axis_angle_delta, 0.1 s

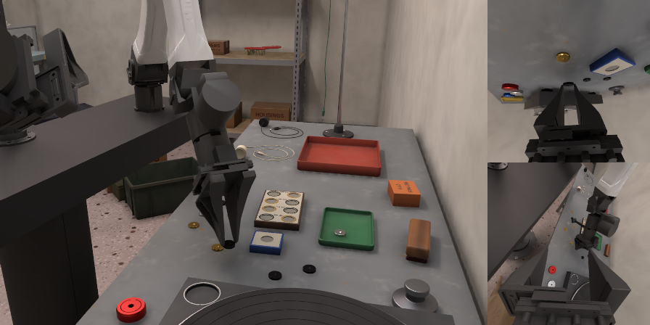R 260 -183 286, 3 78 -63, 83 33 45, 75. L 405 -20 42, 50 -48 -72, 69 73 0, 19. Camera 670 -591 393, -36 87 -34, 92 39 0

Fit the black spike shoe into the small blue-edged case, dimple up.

right position: 0.0 0.0 0.0
left position: 1.9 3.1 0.8; rotation: 0.42 0.51 0.76 5.6; gripper: 1.8
